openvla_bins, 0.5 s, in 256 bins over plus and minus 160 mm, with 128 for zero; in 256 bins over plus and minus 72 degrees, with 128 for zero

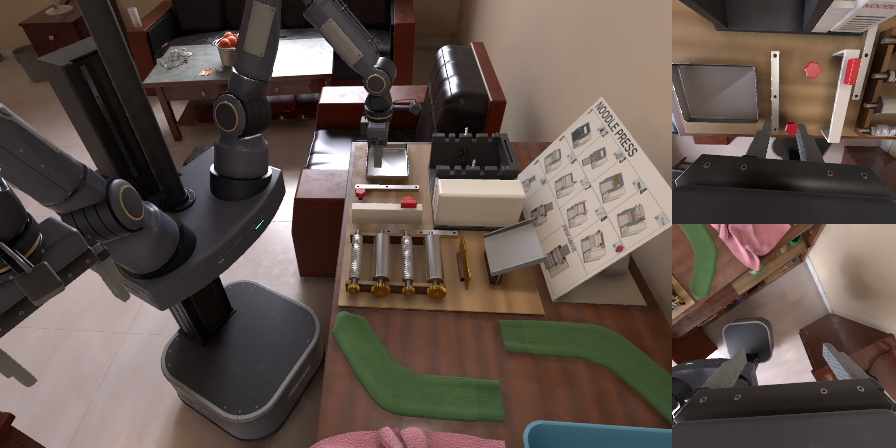R -292 118 468, 6 72 69, -52 62 -59, 110. L 113 -175 1112, 6 72 69, -16 69 -71, 36. Base. Camera 786, -6 -72 -69

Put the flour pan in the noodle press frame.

128 128 128 128 128 128 255 152 137 194 128 124 124 84 128 128 128
